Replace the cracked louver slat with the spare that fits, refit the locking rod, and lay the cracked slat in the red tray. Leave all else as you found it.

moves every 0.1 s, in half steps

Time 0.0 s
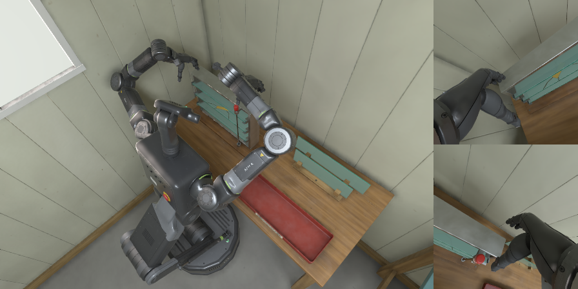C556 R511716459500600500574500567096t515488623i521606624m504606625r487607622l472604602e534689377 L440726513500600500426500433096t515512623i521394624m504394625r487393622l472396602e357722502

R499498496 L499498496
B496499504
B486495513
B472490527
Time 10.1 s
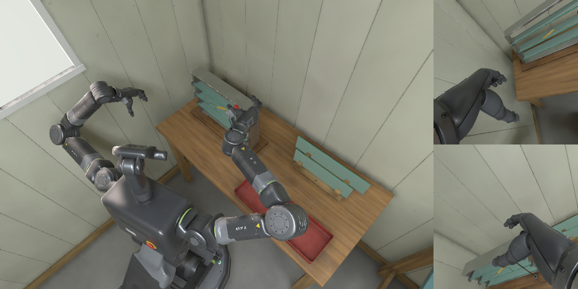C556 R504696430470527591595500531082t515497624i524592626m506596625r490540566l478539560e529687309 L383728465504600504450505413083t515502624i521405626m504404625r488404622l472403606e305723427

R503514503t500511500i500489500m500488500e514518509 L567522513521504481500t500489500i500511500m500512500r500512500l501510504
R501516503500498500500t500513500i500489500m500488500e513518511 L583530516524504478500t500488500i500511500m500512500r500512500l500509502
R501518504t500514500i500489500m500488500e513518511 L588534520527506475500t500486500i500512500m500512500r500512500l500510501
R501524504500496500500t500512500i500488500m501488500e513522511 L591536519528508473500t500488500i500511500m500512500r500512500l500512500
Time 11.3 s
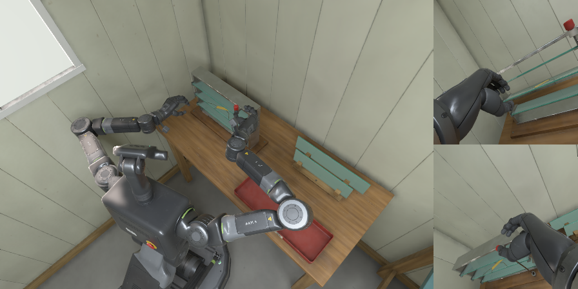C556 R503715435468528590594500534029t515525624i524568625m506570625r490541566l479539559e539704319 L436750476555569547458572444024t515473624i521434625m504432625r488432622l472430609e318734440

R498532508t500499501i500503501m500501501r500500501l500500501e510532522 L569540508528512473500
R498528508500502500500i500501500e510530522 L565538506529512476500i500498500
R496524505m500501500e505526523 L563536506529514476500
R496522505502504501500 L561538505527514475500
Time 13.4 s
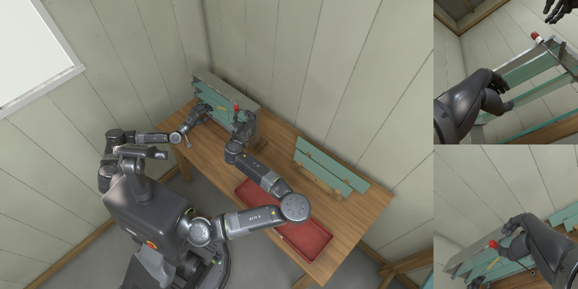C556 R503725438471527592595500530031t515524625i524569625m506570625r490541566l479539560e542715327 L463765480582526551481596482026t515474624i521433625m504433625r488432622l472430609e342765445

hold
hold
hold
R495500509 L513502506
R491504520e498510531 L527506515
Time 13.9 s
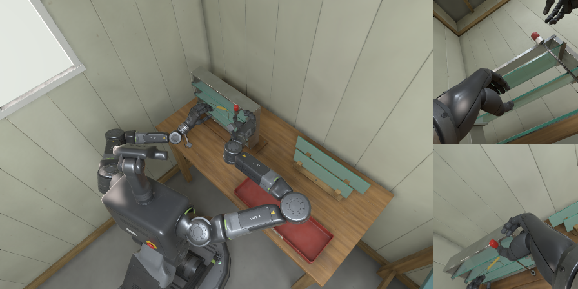C556 R502725439471527592595500530031t515524625i524569625m506570625r490541566l479539560e542715329 L464765480582526551481596482026t515474624i521433625m504433625r488432622l472430609e343765445

R488510538e497526547 L543514529501500498500e522510505
R485516548e496538559 L555518537t500498500i500501500m500501500r500501500l500502500e564512510
R483510545e492538556 L560514536t500495499e569508508
R484510537t500501500i500499501m500499500e493536548 L553514530t500498500e561508505
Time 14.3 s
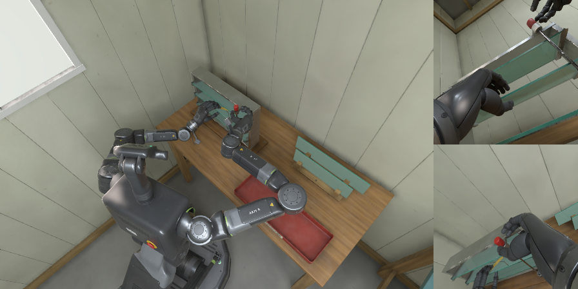C556 R499728448471528592595500530031t515524625i524569625m506570625r490541566l479539560e541721339 L475769487582525551481597482024t515472624i521434625m504434625r488433622l472431609e354768447

R489506528e492528537 L539510523r500501500e549506503
R491506522e493522529 L529508516e537502502
R494502513e494514519 L516502509502498501500t500501500
hold
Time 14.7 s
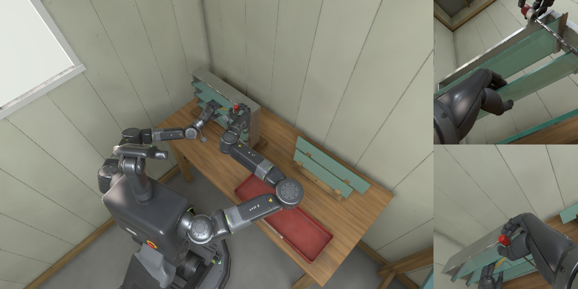C556 R498730453471528592595500530029t515525625i524569626m506569625r490541566l479539560e539726345 L481771491582525552481597483023t515472624i521434625m504434625r488434622l472432609e362768447

hold
Rt500504500i500496500m500497500 Lt500497500i500502500m500503500r500503500l500503500
Rt500506500i500493500m500495500 Lt500495500i500504500m500505500r500505500l500505500
Rm500495500 Lm500505500r500505500l500505500
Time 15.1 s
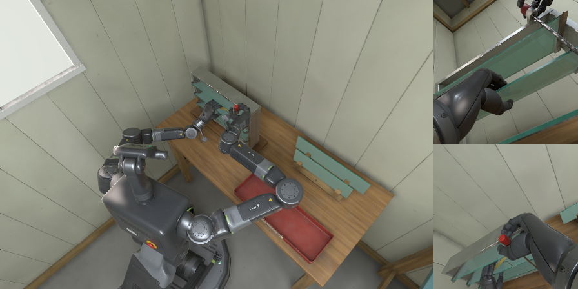C556 R498730453471527592595500530023t515528625i524565626m506567625r490541566l479539560e539726345 L481771491582525552481597483019t515470624i521436625m504436625r488436622l472434609e362768447

Rt500505500i500493500m500495500 L499498497t500496500i500504500m500505500r500505500l500505500
Rt500505500i500498500m500500499 L499498497t500496500i500504500m500505500r500505500l500505500
Rt500502499i500497499m500499499 Lt500496500i500504500m500505500r500505500l500506500
Rt501511497i499493498m500495498r500500498l500500498 Lt500496500i500504500m500505500r500505500l500506500
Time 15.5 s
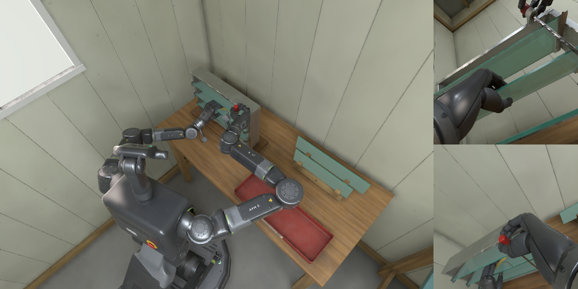C556 R498730453471527592595500530018t515531625i524563626m507565625r490541566l479539560e539726345 L481771491582525552481597483009t515465624i521440625m504443626r488442622l472441609e362769447

Rt501519493i498488495m499489496r500500497 Lt500501500i500504500m500505500r500505500l500506500
Rt502525490i497485494m499487495l501500497 Lt500501500i500504500m500505500r500505500
Rr500500497 Li500505500m500504500r500504500l501503500
Ri497485495m499487495r500500497l501501497 Li500505500m500500499
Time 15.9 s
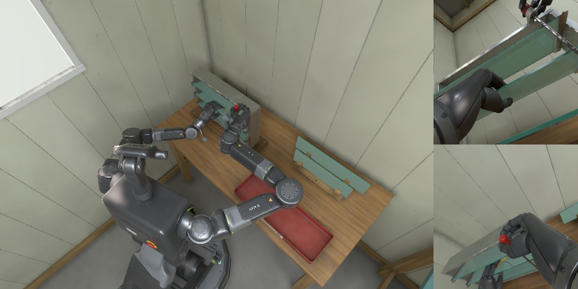C556 R498730453471527592595500530014t515533624i524561626m506564625r490540563l479539557e539726345 L481771491582525552481597483005t515466625i521445625m504447626r487447622l472446609e362769447

Lt500498499i500502500m500502499r500501499l500502500
Rr500500497l500500498 Lt501488496i500503498m500504498r500502499l500503500
Rm500487495r500500497l500500498 Lt502479493i499507496m500507498r500503499
Lt503474489i499511494m501508496r501504498l501502499
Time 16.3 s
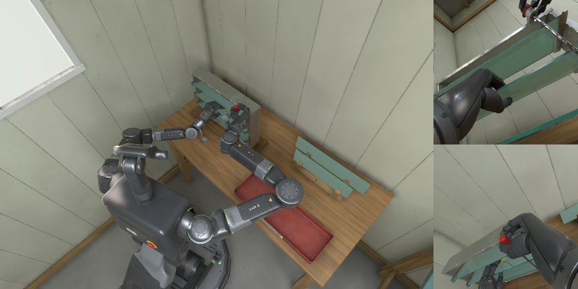C556 R498730453471527592595500530014t515533624i523561626m506564625r491540560l479540554e539726345 L481771491582525552481597483001t515464624i521448625m504448626r487448622l472448610e362769447

Rr500501497l500501498 Lt502475490r501505498l501503499
Lm501508496
Ll501502499
Rr499501499l500501498 Li499510496l501503499
R497494497
R497482497e499504504
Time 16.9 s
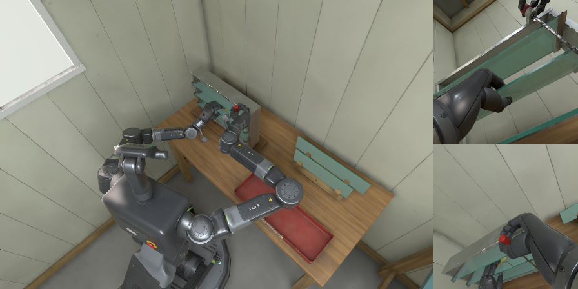C556 R498730453471528592595500530014t515533624i523561626m506564625r490542557l478541551e539726345 L481771491582525552481597484000t515463624i520448624m505448626r487448622l472449610e362768447

R499466497t503523491r500501499e498506506
R499440497
R499418497
R499398497
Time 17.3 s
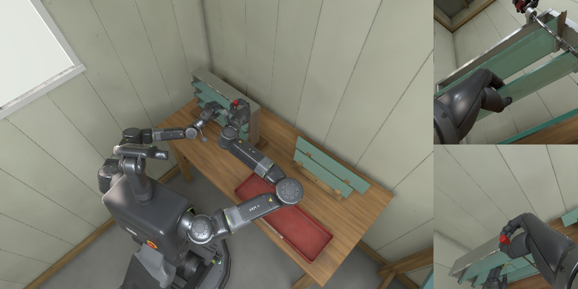C556 R498719453471528592595500530014t515533624i523561626m506563625r490543556l478542551e539724346 L481771491582525552481597484000t515463624i520448624m505448626r487448622l472449610e362768447

R499390497e487446506
R498382499e482438509
R497382497e479440508
R497384497e478444510 Ll503503499
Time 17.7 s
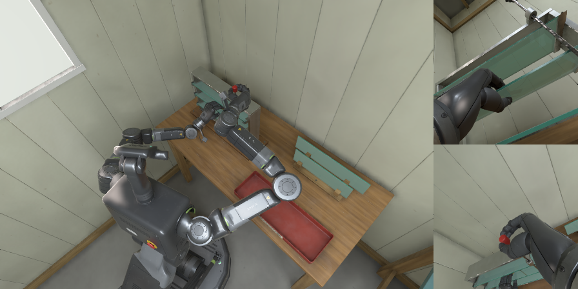C556 R498697453471528592595500530014t515533624i523561626m506563625r490543556l478542551e536712347 L481771491582525552481597484000t515463624i520448624m505448626r487448622l472449610e362769447

R499384497e475446513
R498386499e472448516 L494496494
R498382499e468444513 L489494490
R499382497e465442512 L481492481
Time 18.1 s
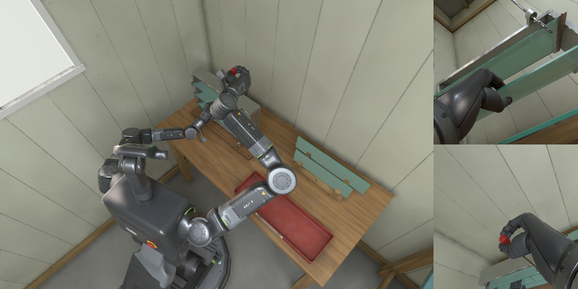C556 R498673454471528591595500530014t515533624i523561626m506563625r490543556l478542551e530700350 L481771490582525552481597483000t515463624i520448624m505448626r487448622l472449610e361768447

R499386496 L474490477
R500386494 L471488474
R506392487500500500500 L469488471
R528426459496496499500 L468486469
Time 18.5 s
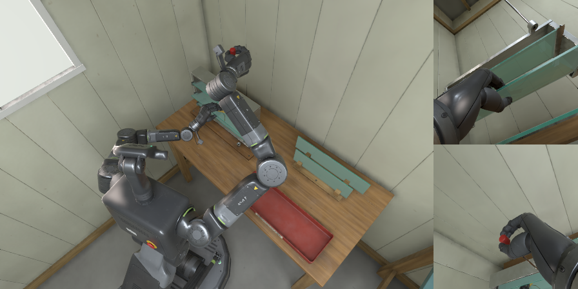C556 R498651453471528591595500531014t515533624i523561626m506563625r490543556l478542551e522690352 L475769486582525552481597484000t515463624i520448624m505448626r487448622l472449610e355768446

R552466429493494496500e522496450 L468486469
R573494410491492495500e543514432 L472488470
R574504406489490494500 L472488470i501509496l501503499
R571516411489490496500 L470486469
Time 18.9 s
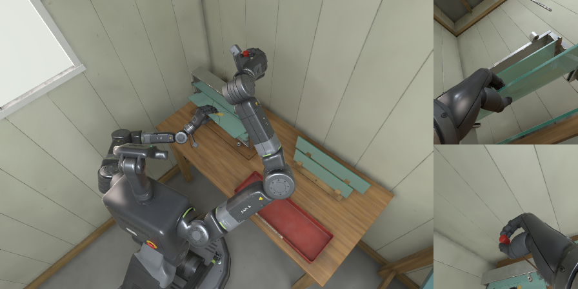C556 R511647437467535587593500536014t515533624i523561626m506563625r490543556l478542551e528691341 L470767480581525552481597483000t515463624i520448624m505448626r487448622l472449610e348768445

R571528418490490497500 L466484468
R569538423495490496500 L465484466i499508497r501506497e468490496
R570546428497490497500 L465480466
R571554430497490497500e533556429 L463474465499500497500
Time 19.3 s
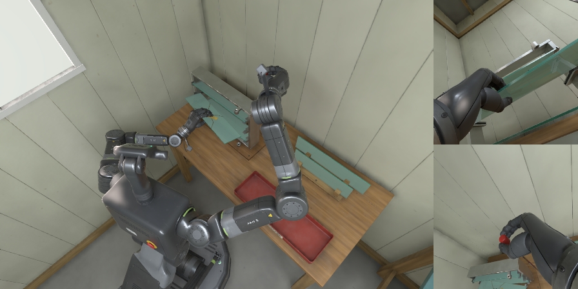C556 R525655421462540583591499542014t515533624i523561626m506563625r490543556l478542551e537702327 L463765474582526552481597483000t515464624i521449624m505448626r487449622l472450610e341766444

R570558432496490499500e528558427 L460470468496500499500
R570558432496492499500e521556429 L458460474493498502500i499507497r501503498
R568558434497492497500e514552431 L460450481490498505500
R567556435497490497500 L460440487487498506500i499509496r500499500
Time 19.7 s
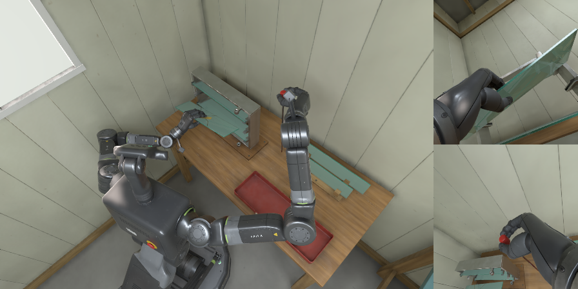C556 R540668407457542580588499548014t515533624i523561626m506563625r490543556l478542551e542713312 L455758468581529551479595479000t516464624i521447625m505450625r488452620l473452609e332761443

R570558434496490499500 L461436492485498508500
R570556434496490499500 L462436494482496509500
R570558434495492496500 L461434496482496509500
R567556435497492497500 L463436498482498509500e465434493
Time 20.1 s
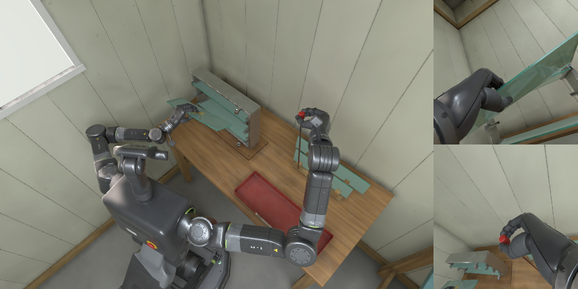C556 R554680394452545575584499554014t515533624i523561626m506563625r490543556l478542551e542723299 L447746467577540549474591467000t516464624i521448625m505449625r488450620l473452609e324750442

R569558436497492497500 L463434505482498511500
R570558434497490497500 L463434511480498510500
R570558434495490496500 L466434514480496510500
R567556435496490499500 L469436519480496510500
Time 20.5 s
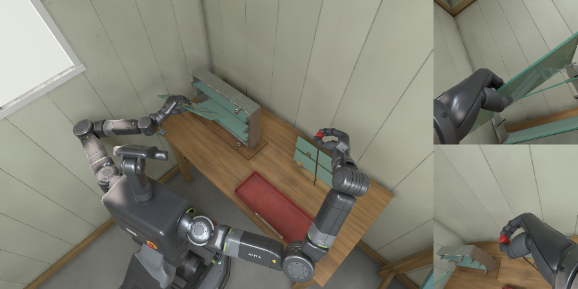C556 R569693380448548571580499560014t515533624i523561626m506563625r490543556l478542551e539728290 L440734469573552544468583455000t516464624i521448625m505449625r488450620l473452609e318738439

R570558434496492499500 L469436524479496512500
R568556434497492497500 L469436526479498512500
R567560435495492496500 L469436526478498510500
R558568443494492494500 L469436524478496510500t500476490m500506497
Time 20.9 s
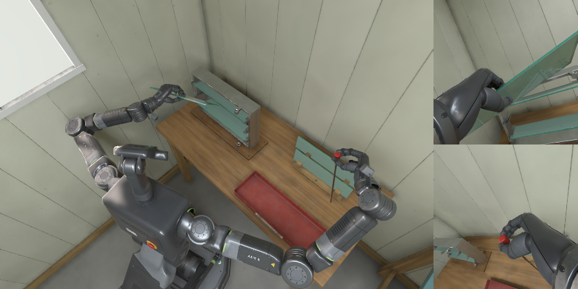C556 R583706367444550566577500564014t515533624i523561626m506563625r490543556l478542551e538730287 L434722474567564537462573442000t516463624i521447625m505449625r488450620l473452609e316728437

R548578457492492493500 L469436524480496510500e501456496
R521590481489494490500 L471436524480498510500
R494598504485498487500 L471438526480498510500
R471596526482500484500 L472446521480498508500
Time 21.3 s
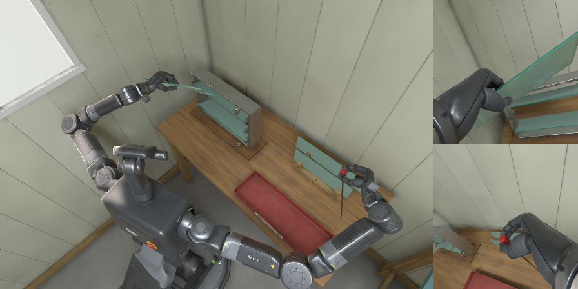C556 R589725362445558560574500568014t515533624i523561626m506563625r490543556l478542551e537731282 L429711479561574528458560432000t516463624i521447625m504449626r488450620l473452609e317721437

R457586541481500481500 L475448519483498507500
R444574557478500478500e489506475 L478456516487498508500
R435562565476500477500e496508492 L484464512489498507500e513476506
R430558572474500477500 L487472508492498504500
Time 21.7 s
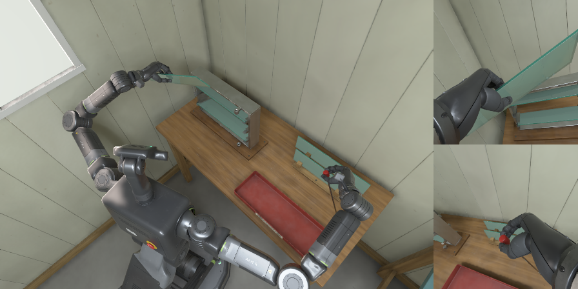C556 R579742372454574550574500568014t515533624i523561626m506563625r490543556l478542551e534733277 L425703482556580520456550425000t516463624i521447625m504449626r488450620l473452609e320716438

R431554570474500477500 L490476505495498503500
R432562568473500474500 L491488501
R434564567473500474500
R437570564473500474500
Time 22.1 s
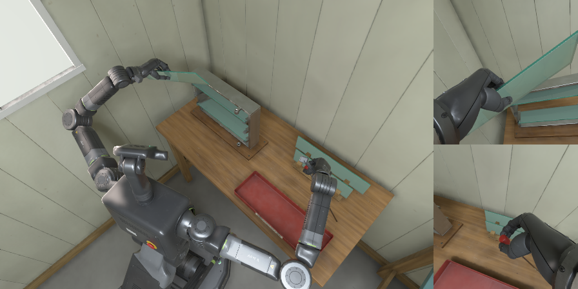C556 R566756386469589534574500568014t515533624i523561626m506563625r490543556l478542551e536733282 L424700483555581519456548424000t516463624i521447625m504449626r488450620l473452609e321714438

R440576561473500474500
R444580556473500474500
R447584552473498474500
R453590548471500472500
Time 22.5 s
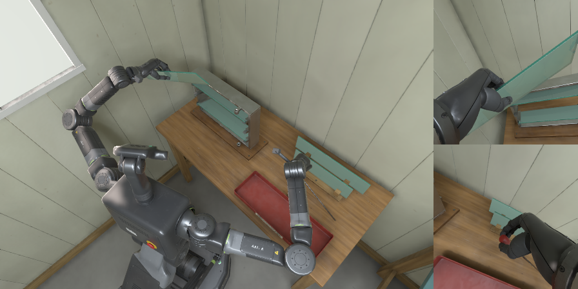C556 R556773398485598515573501568014t515533624i523561626m506563625r490543556l478542551e541736295 L424700483555581519456548424000t516463624i521447625m504449626r488450620l473452609e321714438

R457592543471500472500e518520588
R462594538471500472500
R469594532473500474500
R473588525476500477500
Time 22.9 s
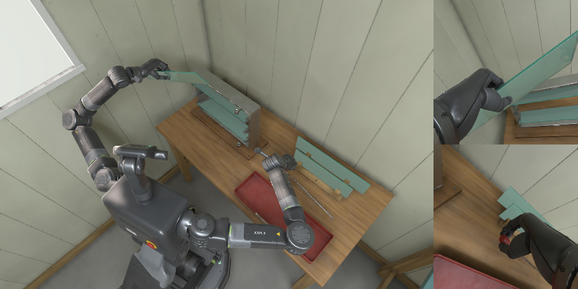C556 R549793405504600495574500568014t515533624i523561626m506563625r490543556l478542551e544741313 L424700483555581519456548424000t516463624i521447625m504449626r488450620l473452609e320714438

R479574519479500481500 L499494497
R488552511484500484500
R492540506489500488500
R495528503492500491500 Lt499477490r500502499
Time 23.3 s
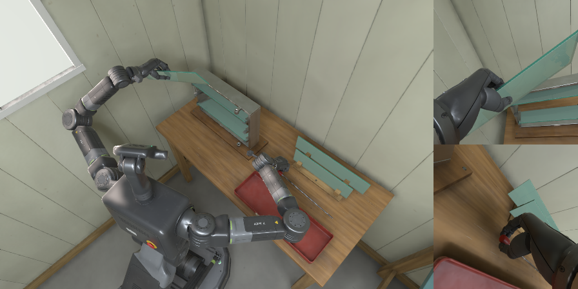C556 R547805408516597483574500568014t515533624i523561626m506563625r490543556l478542551e543747324 L424700484555581519456548424000t516463624i521447625m504449626r488450620l473452609e321714438

R493524502494500494500t503518494i499489496m499490496
R498514499495500496500t501506499i500496499m500497499
Rt500499500i500501500m500501500
Rt500499500i499502500
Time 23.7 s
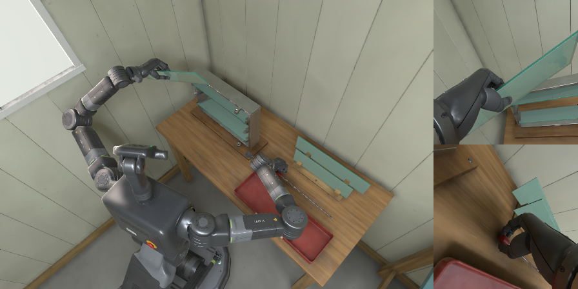C556 R546809408519596479574500568016t515531625i524561626m506564625r490543556l478542551e543749326 L424700484555581519456548424000t515463624i521447625m504449626r488450620l473452609e321714438

Rt500499499i499502500m500502500
Rt500499500i499502500m500503500
Rt500496500i500506500m500505500r500499501l500499501
Rt500495500i500506499m500504500r500497503
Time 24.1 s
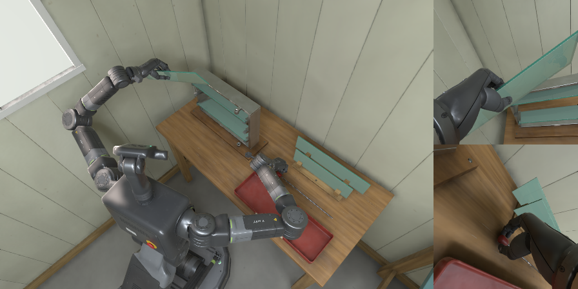C556 R546809408519596479574500568022t515529624i523565626m506567625r490542556l478541551e543749326 L424700484555581519456548424000t515463624i520447625m504449626r488450620l473452609e321714438

Rt500496500i501504499m500501500r500498506l500499504
Rt500498500l500499504
R499496497t500498500i500501500m500501500l501499506
R499484497i500501500r500500502e502488501
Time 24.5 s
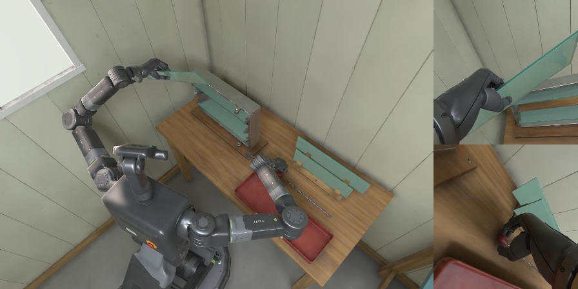C556 R546809408519596479574500568029t515525624i524569625m506569625r490540562l478540555e543749326 L424700484555581519456548424000t515463624i520447625m504449626r488450620l473452609e321714438

R501468498t500499500r500500502l500500503
R503448497502500501500r500500502l500500502
R508430496505500504500r500500502
R513412492508500507500r500500502
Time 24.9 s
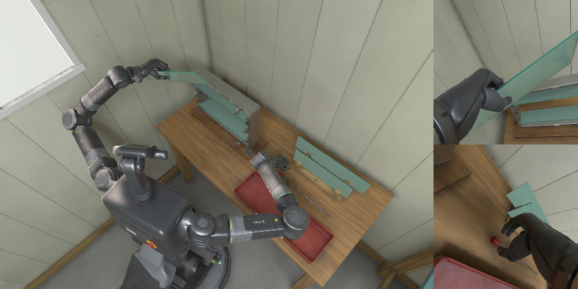C556 R547800408518597481574500568031t515524624i524570625m506570626r490540564l478539559e544745325 L424700484555581519456548424000t515463624i520447625m504449626r488450620l473452609e321714438

R520402490510500509500r500500502
R520406490510500509500
R518418491510500509500e502470473
R513440492508500507500e502476482
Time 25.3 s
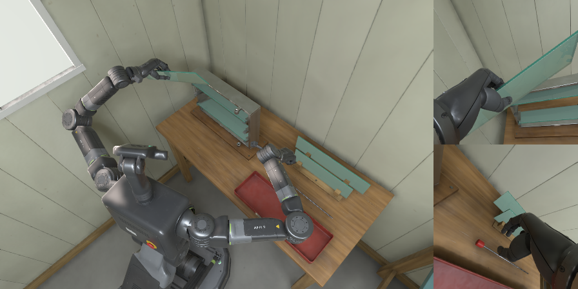C556 R550782407511599487574500568031t515524624i524570625m506570626r490540566l478539559e544738318 L424700483555581519456548424000t515463624i520447625m504449626r488450620l473452609e320714438

R508458494505500504500
R504480495
R503488499
hold
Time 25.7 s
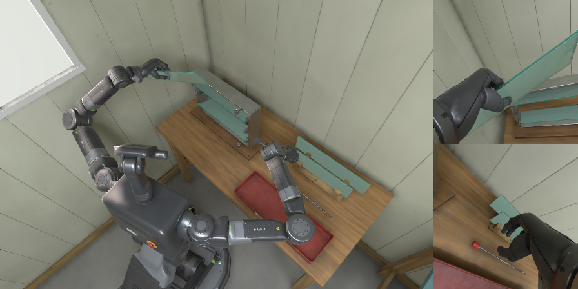C556 R551776406510599490574500568031t515524624i524570625m506570626r490540566l478539559e545736317 L424700484555581519456548424000t515463624i520447625m504449626r488450620l473452609e321714438

hold
hold
Rt500496501i500505502m500502500r500500501
R499498497t500486502i500516503m500511502r500498512l501498505
Rt500474501i498528501m499524502r498512541l501500526 Li500509496r501503499
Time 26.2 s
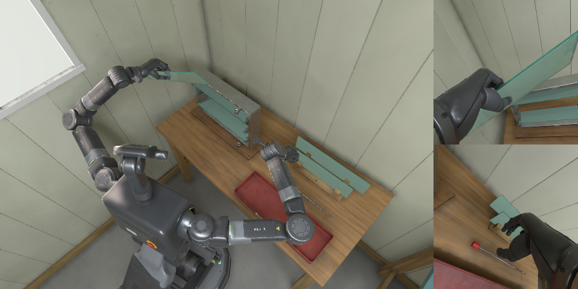C556 R551776406510599489574500568047t515516626i524580628m506576627r490538573l479538562e545736317 L424700483555581519456548424000t515463624i521447625m504449626r488450620l473452609e321714438

Rt500470499i497528498m498531500r497546554l497523546
Rt500477497i498519497r496564542l492558540
Rt500487497i499509497m498515497r499556516l492563518
Rr501528500l496541499
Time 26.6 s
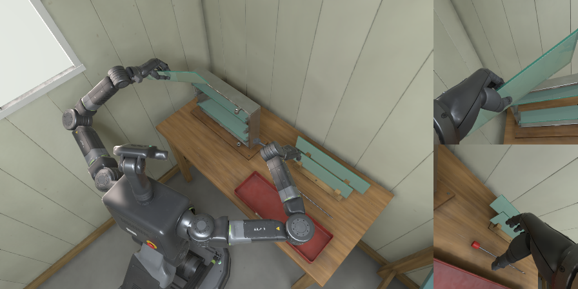C556 R551776406510599489574500568096t515489623i521604625m504605626r487601623l472594607e545736317 L424700483555581519456548424000t515463624i521447625m504449626r488451620l473452609e321714438

Rm500503499r501511498l500518494
Ri500501500
hold
Rl500501499
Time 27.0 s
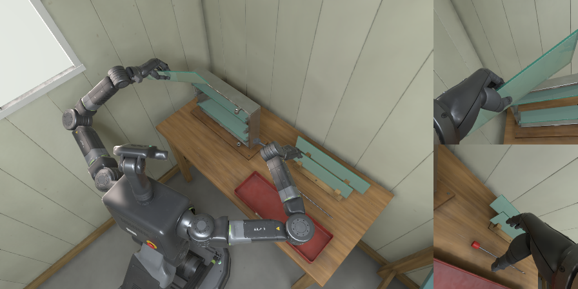C556 R551776406510599489574500568096t515488623i521606624m504607625r488607622l472604602e545736317 L424700483555581519456548424000t515463624i521447625m504449626r488451620l473452609e321714438

hold
Rt500503501m500499500r500499500
R507496498501500503500t500511501i500494501m500493500r500494500l500497502 Lt500471486i499512495m500508495r500503498
R521492500503498503500t500516501i500489501m500487500r500488500l500492505 Lt500470486r500504498
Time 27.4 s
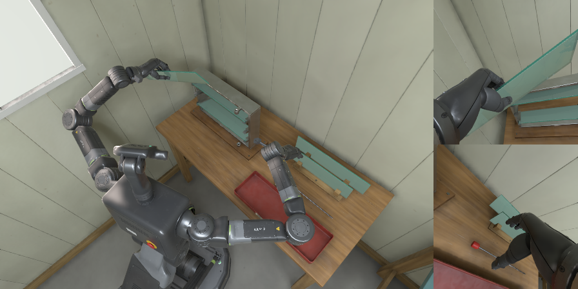C556 R552776406509599490574500568093t515494624i521602625m504603625r488603622l472603603e545736317 L424700484555581519456548424000t515463624i522447625m504449625r488451620l473452609e321714438

R541488503505498504500i500488500m500487500r500488500 Lt501469485i498513494m501509495
R560484503508496507500t500511500i500488500m500487500r500488500
R582484506510496509500t500512500i500488500m500487500r500488500l500493503
R599484507511494510500t500507500i500487500m500488500r500488500l500491503 Li500516493m500510495
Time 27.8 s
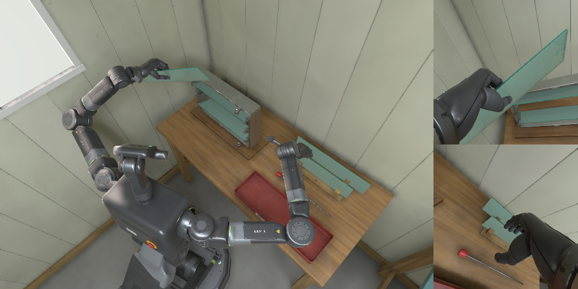C556 R566774408503600495572501570061t515510624i521586625m504586625r488587622l472594608e545736314 L424700483555581519456548424000t516462624i519446625m505449625r488453619l473452609e321714438

R606488509513494511500t500506500i500489500m500490500r500488500l500490502
R608492510515494511500t500504500i500495500m500495500r500495500l500489501 Lt500470485i501518492
R608498510513494511500i500497500m500497500r500496500l500495500 Lm502508496
R607500507514494509500t500503500l500496500e500500540
